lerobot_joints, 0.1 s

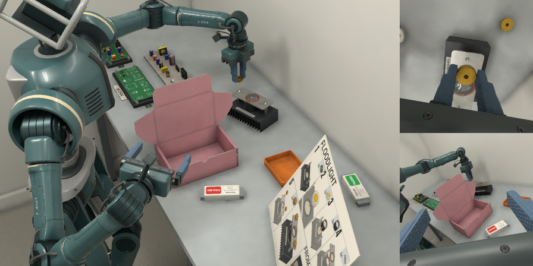R joints 6 46 34 114 -50 90 -36, 349 -296 393, 23 97 -12, 96 -25 -12, 110. L joints 67 61 -66 82 -101 91 154, 498 411 150, 0 -1 -100, 70 71 -1, 27. Torso joints 489. Base. Camera 576 -1331 1267, -10 78 -61, 99 8 -7
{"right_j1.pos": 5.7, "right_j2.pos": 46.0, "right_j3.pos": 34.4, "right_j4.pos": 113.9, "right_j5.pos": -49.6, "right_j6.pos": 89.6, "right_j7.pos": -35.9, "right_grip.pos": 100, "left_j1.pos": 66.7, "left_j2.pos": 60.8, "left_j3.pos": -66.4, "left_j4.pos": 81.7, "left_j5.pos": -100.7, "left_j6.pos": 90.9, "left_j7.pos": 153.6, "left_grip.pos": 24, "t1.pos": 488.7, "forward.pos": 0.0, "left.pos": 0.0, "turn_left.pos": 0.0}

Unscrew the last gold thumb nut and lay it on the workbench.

{"right_j1.pos": 5.7, "right_j2.pos": 45.9, "right_j3.pos": 34.5, "right_j4.pos": 114.0, "right_j5.pos": -49.6, "right_j6.pos": 89.6, "right_j7.pos": -35.9, "right_grip.pos": 100, "left_j1.pos": 67.1, "left_j2.pos": 61.7, "left_j3.pos": -66.2, "left_j4.pos": 82.4, "left_j5.pos": -100.3, "left_j6.pos": 91.4, "left_j7.pos": 150.5, "left_grip.pos": 0, "t1.pos": 488.7, "forward.pos": -0.2, "left.pos": 0.0, "turn_left.pos": 0.0}
